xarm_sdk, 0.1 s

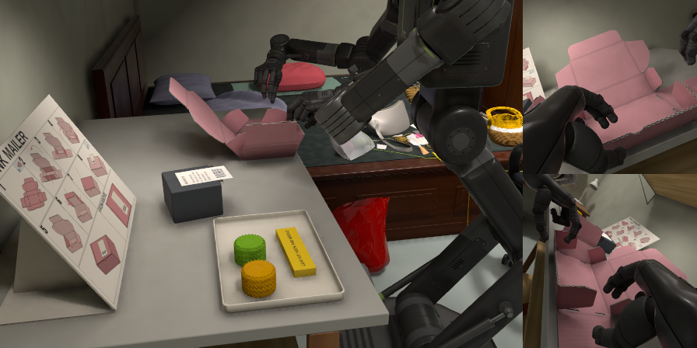R 401 -414 899, 13 45 -88, 24 85 47, 47, tips 15 16 124, 24 78 125, 6 78 125, -10 40 66, -21 39 60. L 311 -220 876, 45 -29 -84, -89 -17 -42, 34, tips 15 -22 124, 23 -71 125, 6 -71 125, -10 -40 66, -22 -39 60. Base. Camera 354 1215 1333, 5 -92 -40, -100 -4 -3
right.set_servo_cartesian([401.4, -414.3, 899.1, 152.0, -0.1, 164.2])
right.set_gripper_position(414)
right.move_thumb(14.5, 16.0, 124.3)
right.move_index(23.6, 77.6, 125.5)
right.move_middle(6.2, 77.9, 125.2)
right.move_ring(-9.7, 39.8, 66.1)
right.move_little(-21.0, 39.4, 59.6)
left.set_servo_cartesian([311.3, -220.5, 876.1, -153.8, -19.7, -88.9])
left.set_gripper_position(299)
left.move_thumb(15.1, -22.2, 124.4)
left.move_index(23.4, -70.9, 125.4)
left.move_middle(6.1, -71.0, 125.0)
left.move_ring(-9.7, -40.3, 65.9)
left.move_little(-21.6, -39.3, 59.7)
base.move(0.0, 0.0, 0.0)

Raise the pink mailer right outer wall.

right.set_servo_cartesian([401.1, -414.3, 899.3, 152.0, -0.1, 164.2])
right.set_gripper_position(417)
right.move_thumb(14.7, 15.8, 124.3)
right.move_index(23.5, 77.7, 125.5)
right.move_middle(6.1, 78.2, 125.1)
right.move_ring(-9.8, 39.7, 66.1)
right.move_little(-21.5, 39.6, 58.9)
left.set_servo_cartesian([319.1, -227.4, 858.3, -153.0, -19.8, -89.5])
left.set_gripper_position(301)
left.move_thumb(15.3, -22.8, 124.0)
left.move_index(23.4, -71.0, 125.4)
left.move_middle(6.1, -71.5, 124.9)
left.move_ring(-10.5, -40.3, 65.7)
left.move_little(-21.4, -39.3, 59.8)
base.move(0.1, 0.0, 0.0)
